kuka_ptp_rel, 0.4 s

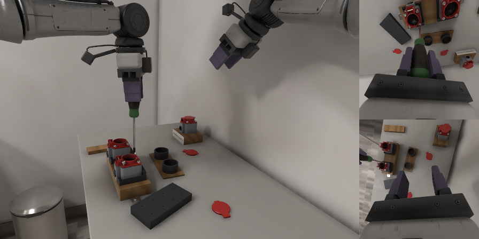R joints -19 37 -16 132 50 -62 -34, 294 -175 346, 29 60 -74, 91 -42 1, 50. L joints -35 -7 -35 122 -22 -92 136, 141 17 256, 2 -6 -100, 93 36 -1, 29. Torso joints 691. Base. Camera -353 -271 372, 91 30 -30, 33 -94 4

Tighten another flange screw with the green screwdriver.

R: PTP_REL {A1 0.06, A2 -0.01, A3 -0.01, A4 -0.04, A5 0.01, A6 0.00, A7 -0.01}
L: PTP_REL {A1 2.14, A2 2.87, A3 -1.60, A4 -1.61, A5 2.61, A6 0.34, A7 -5.25}
L: GRIP(0.0)
